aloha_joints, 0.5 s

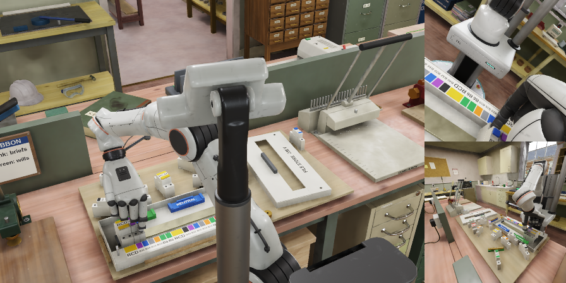R joints -17 32 83 -32 125 153, 507 164 97, 0 1 -100, -100 3 0, 23, tips 21 35 176, 22 95 177, 10 64 89, -14 61 79, -31 59 72. Torso joints 425. Base. Camera -516 406 1009, 76 -37 -53, -45 -89 -3
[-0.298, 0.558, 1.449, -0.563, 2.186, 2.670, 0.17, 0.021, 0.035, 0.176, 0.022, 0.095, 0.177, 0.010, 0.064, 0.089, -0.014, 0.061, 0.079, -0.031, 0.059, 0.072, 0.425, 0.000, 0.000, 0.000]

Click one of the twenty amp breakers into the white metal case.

[-0.298, 0.555, 1.438, -0.587, 2.224, 2.641, 0.06, 0.022, 0.050, 0.173, 0.024, 0.080, 0.174, 0.010, 0.064, 0.089, -0.014, 0.061, 0.079, -0.031, 0.059, 0.072, 0.424, 0.000, 0.000, 0.000]
